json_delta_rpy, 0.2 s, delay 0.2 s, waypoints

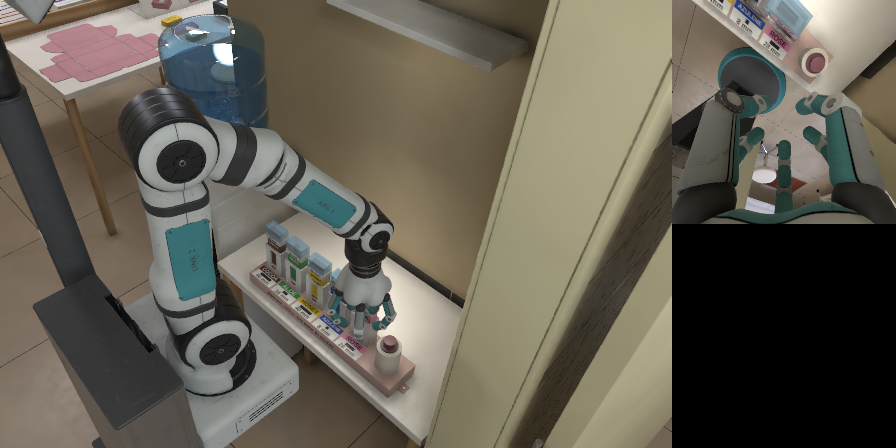R 353 -70 264, 1 0 -100, -25 -97 0, 54, tips 0 -36 147, 32 -8 146, 19 28 146, -20 29 146, -34 -9 146. Base. Camera -191 -551 1185, 51 53 -68, 74 -68 3

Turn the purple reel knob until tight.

{"arm": {"position": {"x": -2.8, "y": -0.1, "z": 14.0}, "rotation": {"roll": 0.4, "pitch": 0.4, "yaw": -0.3}, "grip": 0.38, "thumb": {"thumb_x": 0.0, "thumb_y": -0.9, "thumb_z": 0.0}, "index": {"index_x": 3.5, "index_y": -3.2, "index_z": 0.7}, "middle": {"middle_x": 2.5, "middle_y": 2.5, "middle_z": 0.4}, "ring": {"ring_x": -2.3, "ring_y": 2.2, "ring_z": 0.2}, "little": {"little_x": -2.0, "little_y": -2.1, "little_z": 0.0}}, "base": {"forward": 0.4, "left": 0.1, "turn_left": 0.0}}
